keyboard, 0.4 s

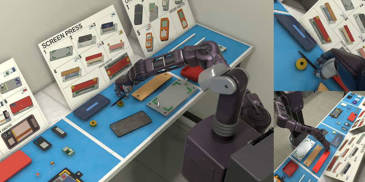R -57 1092 1213, 3 100 3, -82 0 58, 12, tips 13 27 105, 21 52 106, 4 51 105, -8 34 50, -18 32 46. Base. Camera 1105, 0 66 75, 100 0 0

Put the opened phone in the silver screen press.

> a3 r10 s2 e1 z4 index -1 -1 0 ring 0 0 1 little -1 1 3
